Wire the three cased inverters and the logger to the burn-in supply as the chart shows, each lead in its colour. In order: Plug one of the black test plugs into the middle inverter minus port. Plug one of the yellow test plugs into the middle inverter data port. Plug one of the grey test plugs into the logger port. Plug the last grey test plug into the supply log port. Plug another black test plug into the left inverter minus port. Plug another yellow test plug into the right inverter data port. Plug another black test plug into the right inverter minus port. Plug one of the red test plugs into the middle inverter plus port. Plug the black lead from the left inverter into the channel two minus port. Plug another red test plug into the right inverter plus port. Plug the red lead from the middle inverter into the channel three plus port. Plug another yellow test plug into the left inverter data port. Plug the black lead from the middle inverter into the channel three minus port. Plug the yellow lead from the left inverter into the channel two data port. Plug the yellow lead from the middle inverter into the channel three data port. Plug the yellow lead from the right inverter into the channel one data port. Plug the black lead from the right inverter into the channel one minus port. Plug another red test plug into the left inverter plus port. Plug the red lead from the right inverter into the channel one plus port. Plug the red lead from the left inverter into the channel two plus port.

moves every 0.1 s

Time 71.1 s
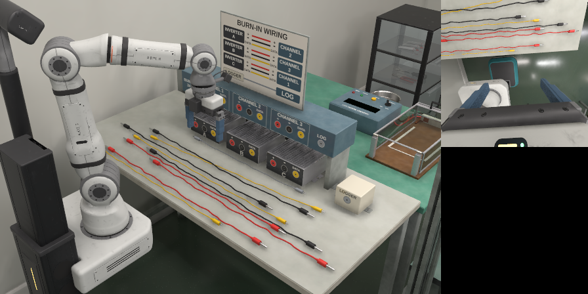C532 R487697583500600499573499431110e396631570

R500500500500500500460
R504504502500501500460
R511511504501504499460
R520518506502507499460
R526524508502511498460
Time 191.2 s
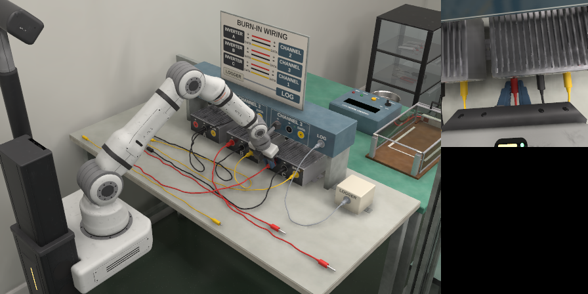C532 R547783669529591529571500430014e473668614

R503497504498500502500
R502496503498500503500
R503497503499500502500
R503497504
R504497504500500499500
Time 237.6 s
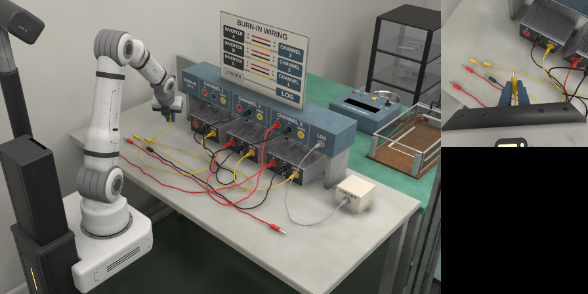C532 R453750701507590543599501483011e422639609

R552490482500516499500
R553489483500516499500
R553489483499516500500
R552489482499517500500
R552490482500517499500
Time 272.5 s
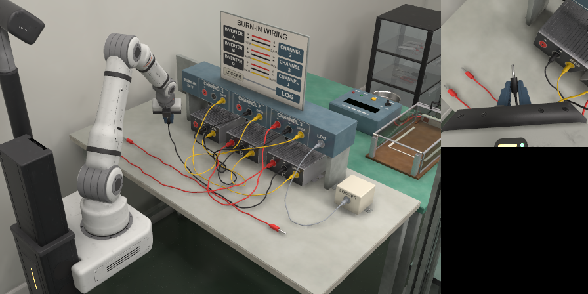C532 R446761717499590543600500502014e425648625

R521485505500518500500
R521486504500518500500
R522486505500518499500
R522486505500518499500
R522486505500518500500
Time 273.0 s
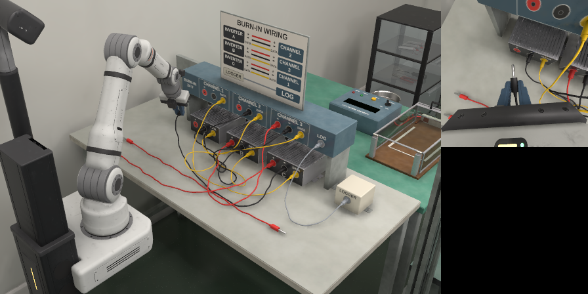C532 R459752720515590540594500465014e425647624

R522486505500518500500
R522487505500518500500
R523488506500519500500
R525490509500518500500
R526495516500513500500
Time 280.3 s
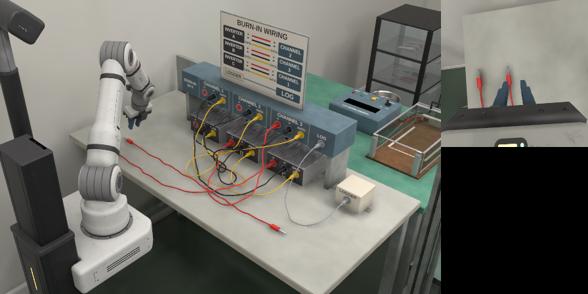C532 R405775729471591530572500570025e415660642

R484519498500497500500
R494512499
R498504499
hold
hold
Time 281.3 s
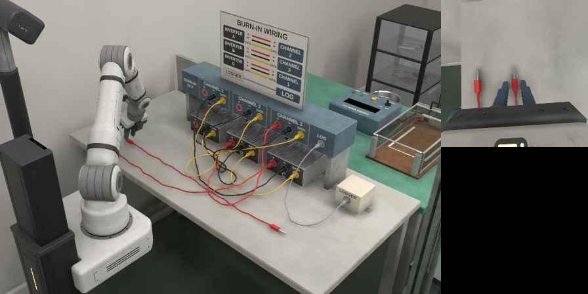C532 R401786729470591530570500572025e414665647

R500516500
R500512500
R500508500
R500505499
R500504499
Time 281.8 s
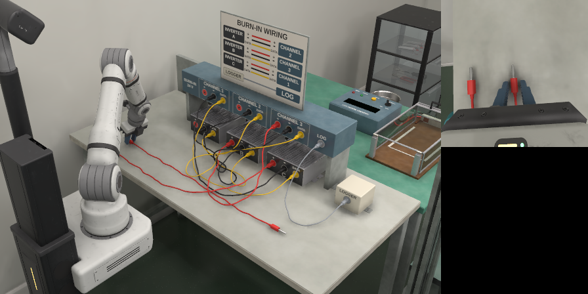C532 R401791729470591530570500571025e414669650

R500503500
hold
hold
R500501500500500500475
hold
hold
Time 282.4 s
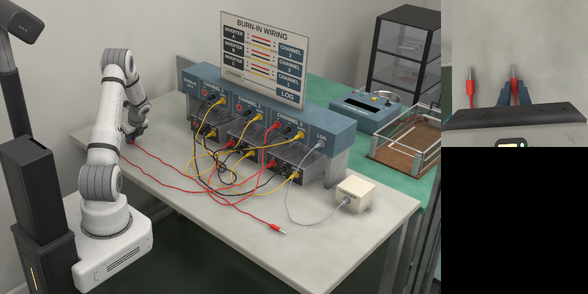C532 R402792729470590530570500571014e414669650

hold
hold
hold
R501493500
R504484500500502500500
R509477501500508500500
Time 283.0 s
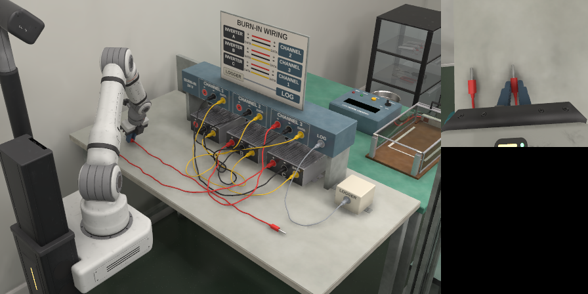C532 R402789729470591530571500570014e414667649

R513475502500513500500
R515478503500516500500
R516481503500517500500
R517484503500518500500
R519487503500518500500
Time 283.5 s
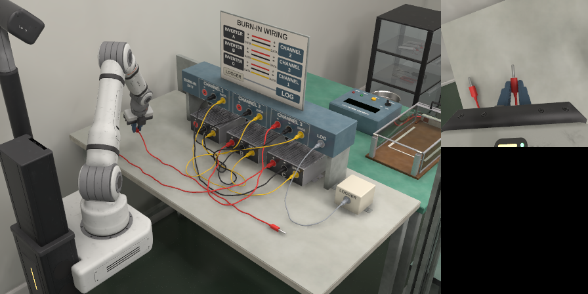C532 R410777730480590538589500546014e415660642

R521489503500518500500
R523491502500518500500
R523493502500518500500
R524494503500518500500
R524496503500518499500
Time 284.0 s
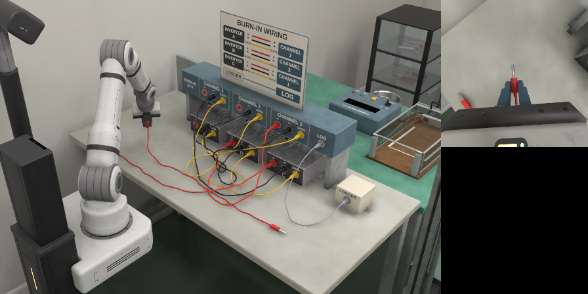C532 R423773732494590542599500514014e417657639

R524498503500518499500
R524499502500518500500
R525500502500518500500
R525500502500519500500
R524500502500519500500
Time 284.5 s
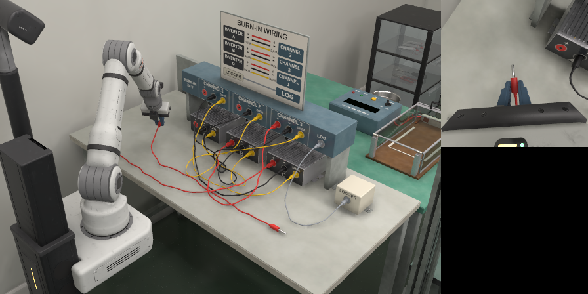C532 R435772733507590542599500483014e419658640

R524501502500518500500
R524501502500518500500
R524502502500518500500
R524501502500518499500
R524502502500519499500
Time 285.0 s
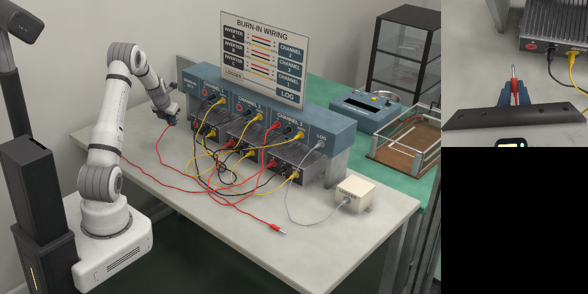C532 R448773734521590537587500451014e422661642

R524505504501518500500
R523513507501514500500
R521520509500510500500
R514520509
R506516505
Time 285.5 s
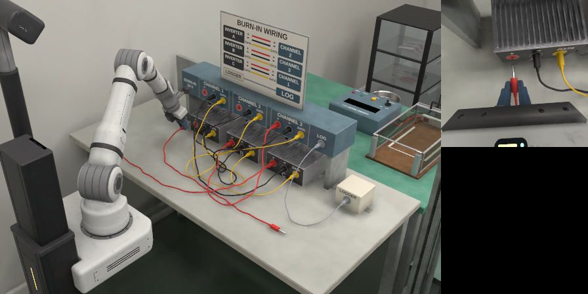C532 R461781738530590531572500430014e426670649

R502508502
hold
hold
hold
hold
R502500503
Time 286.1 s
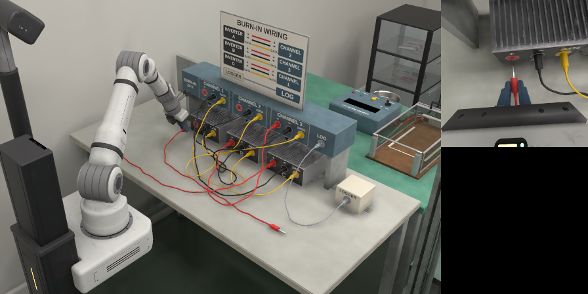C532 R461783739530590531572500430014e426672650

R505500506
R507500506
R506499505500501500500
R506499505
R506500506
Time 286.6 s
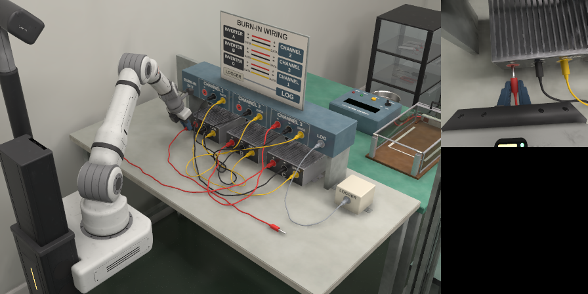C532 R465783742530590531571500430014e428674652

R507500507
R507499507
R507499507
R508499509
R508499508
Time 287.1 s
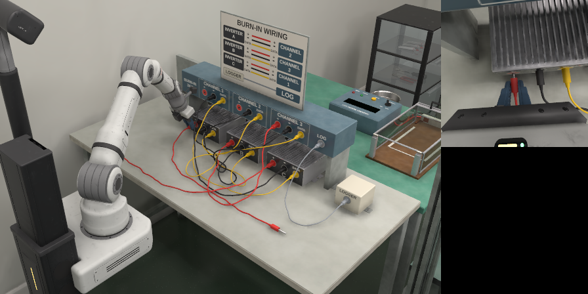C532 R467783745530591530571500430014e430677653

R509500510
R509500510
R506500507
hold
hold
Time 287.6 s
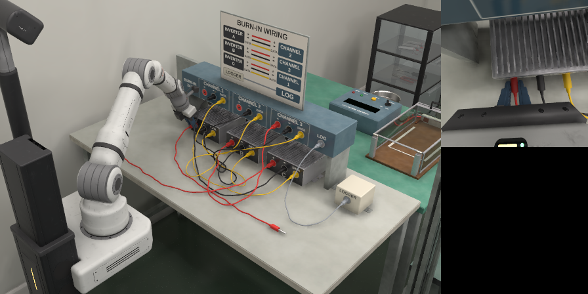C532 R469783747530591530571500430014e431679655

R501500502
R499500499
R498499499
hold
hold
R500499500
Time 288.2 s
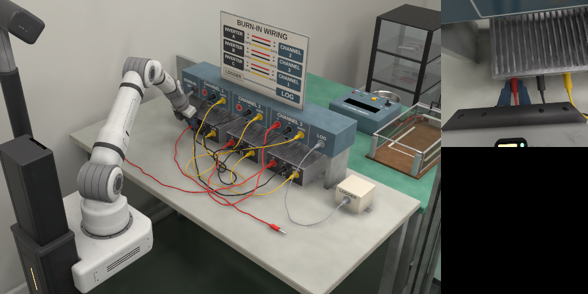C532 R469783747531590531571500430014e430679654

hold
hold
hold
R500499499500500500511
hold
hold
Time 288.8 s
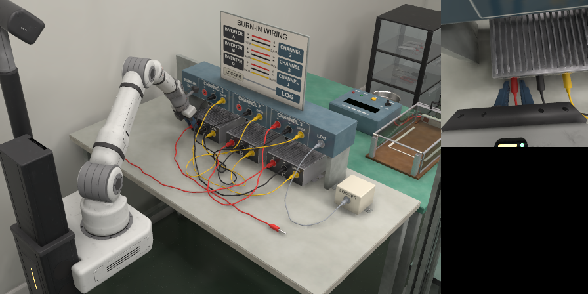C532 R469783746530590531571500430024e430679654

R499500500
R497498498
R493492493
R487484488500498500500
R480478484500493500500
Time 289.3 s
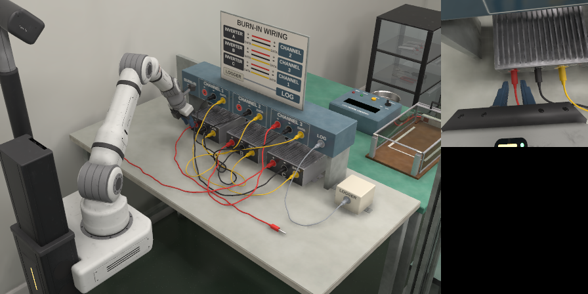C532 R465778743530590532573500432025e429674651

R475478483500488500500
R473481485500484500500
R472486490500482500500
R470492494500482500500
R468496496500482500500
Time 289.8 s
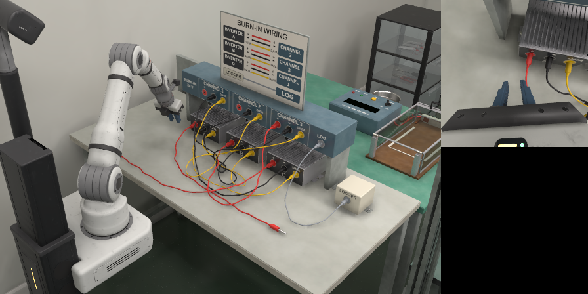C532 R451771737520590539589500454025e423662642

R467499498499482501500
R467502497499482501500
R467503496500481500500
R468502493500481500500
R468502491500482500500
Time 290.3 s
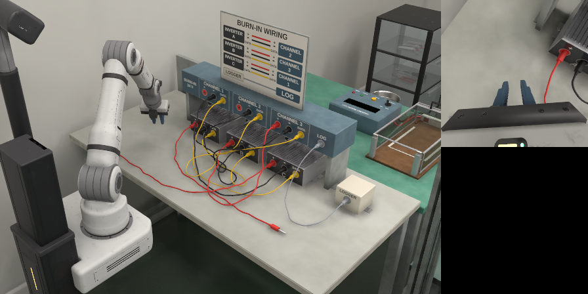C532 R433771735506590543599500488025e419658640

R468502490500482500500
R469502489500482500500
R469501488500481501500
R469502487499481501500
R470501487499481500500
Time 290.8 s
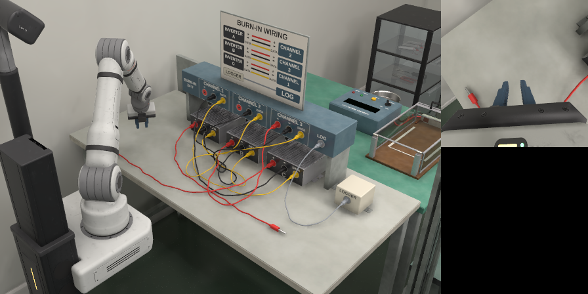C532 R416773728491590542598500522025e414656637

R470501486500481500500
R470501485500482500500
R470502484500482500500
R470503485500481500500
R471503485500481500500
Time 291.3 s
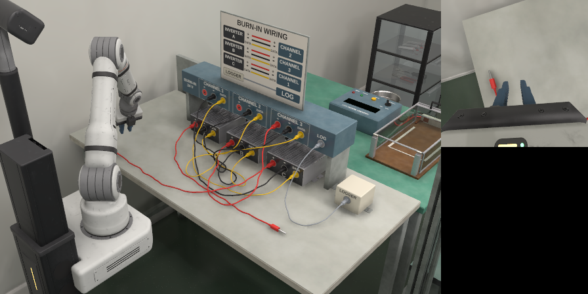C532 R398774720476591535582500557025e410654635

R470505484500483500500
R468509483500486500500
R471512485499489500500
R481513490
R491511495
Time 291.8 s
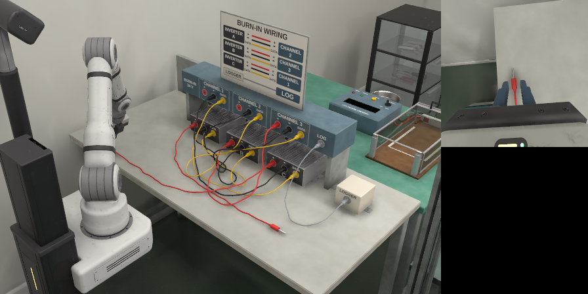C532 R384779713470591529570500572025e405654636

R497506498
hold
hold
R500506500
R500513500
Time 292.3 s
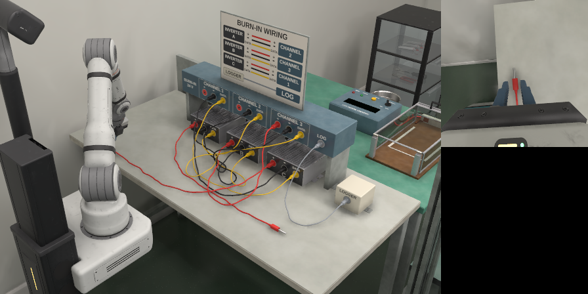C532 R384782712470591529570500572025e404656638

R500517500500499500500
R500518499
R501516500
R501512500
R500508500
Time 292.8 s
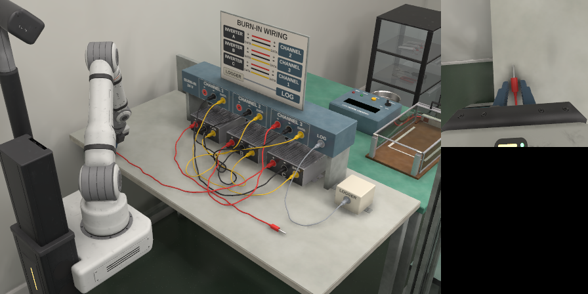C532 R384790712470591529569500572025e404660643

R500505500
R500504500
R500503500
hold
hold
R500501499500500500475
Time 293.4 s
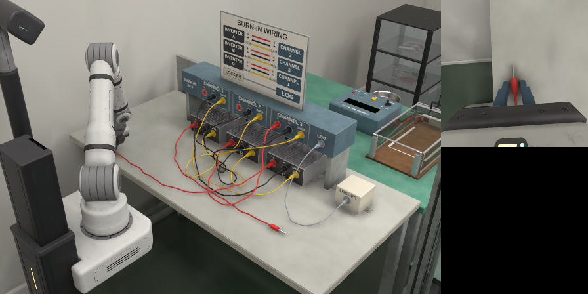C532 R384792712470591529569500572025e404661644

hold
hold
hold
hold
hold
R503493501
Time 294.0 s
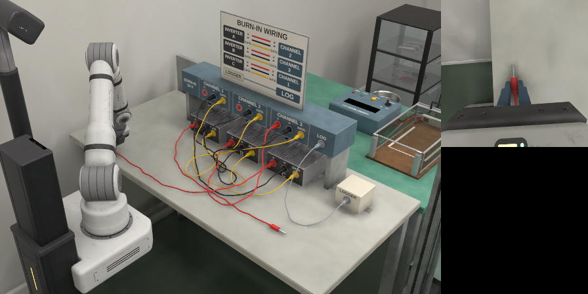C532 R384792712470591529569500572014e404661644

R508484502500501500500
R515474504500505500500
R520469506500510500500
R522471507500514500500
R523475507500517500500
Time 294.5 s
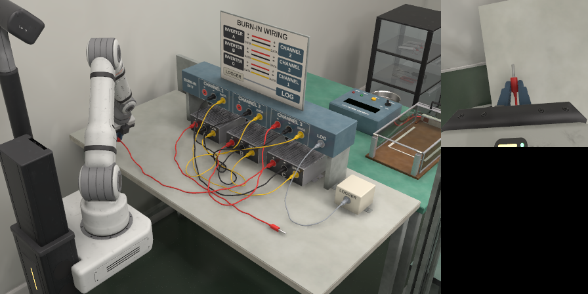C532 R393779715474591533578500562014e408654636

R524477508500518500500
R525478508500517500500
R526480507500517500500
R527482507500518500500
R528482508500518500500
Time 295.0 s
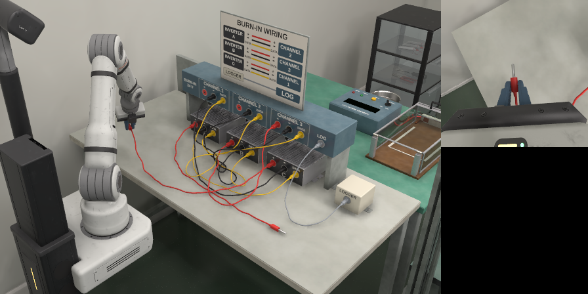C532 R405769718484591539593500536014e411649629

R529483508500518500500
R530485508500518500500
R530486508501518500500
R530486508501518500500
R530487507500518499500
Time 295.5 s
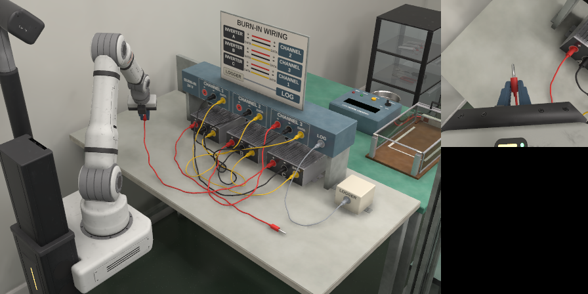C532 R423759723500590543600501500014e414647627

R531488507500518499500
R531488507500518500500
R531488507500518500500
R531488508500518500500
R530488507500518500500
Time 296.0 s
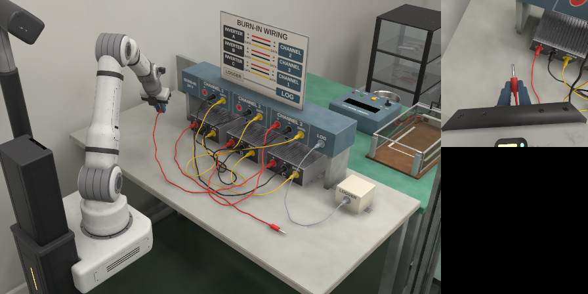C532 R438753727513590541595500470014e418648627

R531488507500518500500
R531489507500518500500
R531490508500518499500
R534489510500517499500
R536490513500515500500
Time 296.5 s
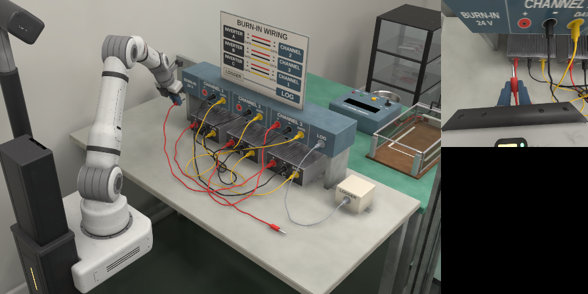C532 R455747731526590535580500440014e422652631

R534496519500510500500
R529502522500505500500
R521503520
R514501514
R506499507
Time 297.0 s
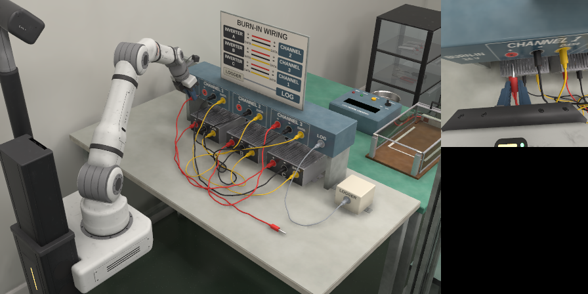C532 R472746741530590530571500430014e428661640

R501499502
hold
hold
R503499503
R506499506
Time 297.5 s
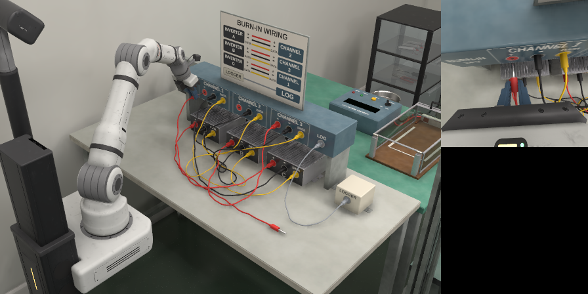C532 R473746743530590531571500430014e429662641

R507500507
R506500505
R505499505
R506500506
R507499507
